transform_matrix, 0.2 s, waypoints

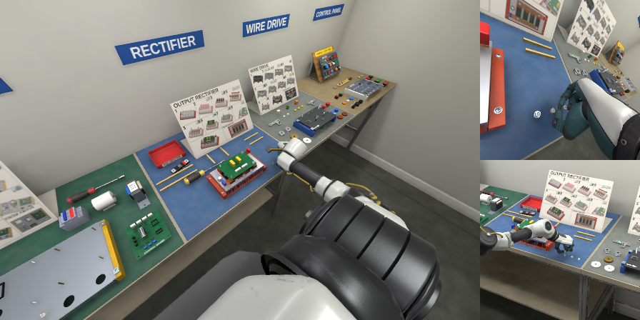R 400 -610 22, 6 -6 -100, 77 -63 9, 1, tips 18 34 107, 19 56 108, 7 44 67, -10 42 59, -21 40 54. Base. Head -39 48. Camera 52 -56 698, 52 -42 -75, -63 -77 0
matrix: 0.637 0.768 0.062 0.400 0.771 -0.635 -0.060 -0.610 -0.006 0.086 -0.996 0.022; gripper: 0.001; thumb: 0.018 0.034 0.107; index: 0.019 0.056 0.108; middle: 0.007 0.044 0.067; ring: -0.010 0.042 0.059; little: -0.021 0.040 0.054
base: 0.000 0.000 0.000
head: -0.685 0.838

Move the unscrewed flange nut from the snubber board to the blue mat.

matrix: 0.638 0.768 0.063 0.400 0.770 -0.635 -0.061 -0.610 -0.007 0.087 -0.996 0.021; gripper: 0.000; thumb: 0.018 0.038 0.105; index: 0.020 0.052 0.105; ring: -0.010 0.042 0.058
